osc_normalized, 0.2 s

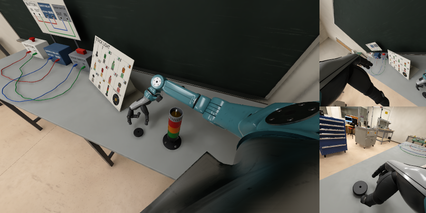R 476 -186 46, -38 32 -86, 65 76 0, 43, tips 15 7 124, 15 86 126, 6 43 74. L 398 -68 701, 12 0 -99, -99 0 -12, 96, tips 15 12 123, 21 -106 124, 4 -106 125. Base. Camera 123 -48 580, 52 -41 -75, -61 -79 0

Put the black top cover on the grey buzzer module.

[-0.067, 0.059, -0.097, 0.000, 0.000, 0.000, 0.11, 0.000, 0.000, 0.000, 0.000, 0.000, 0.000, 0.000, 0.000, 0.000, 0.000, 0.000, 0.000, 0.000, 0.000, 0.000, -1.00, 0.000, 0.000, 0.000, 0.000, 0.000, 0.000, 0.000, 0.000, 0.000, 0.000, 0.000, 0.000]
